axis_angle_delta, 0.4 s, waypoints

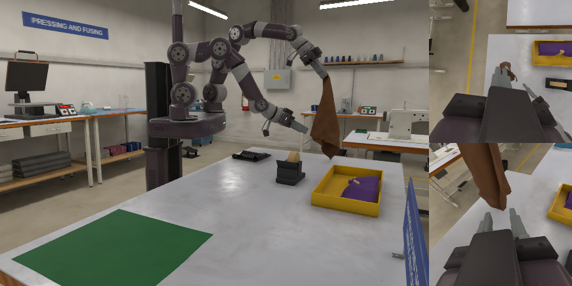R 528 -6 1014, 78 42 -46, 48 -88 0, 40. L 601 65 1244, 61 0 -80, -27 -94 -21, 2. Base. Camera 594 -1331 1195, -33 93 -19, 94 33 0

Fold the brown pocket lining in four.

right position: 2.9 0.8 -0.6
left position: 0.0 0.0 0.0; gripper: 0.0
base: 0.0 0.0 0.0
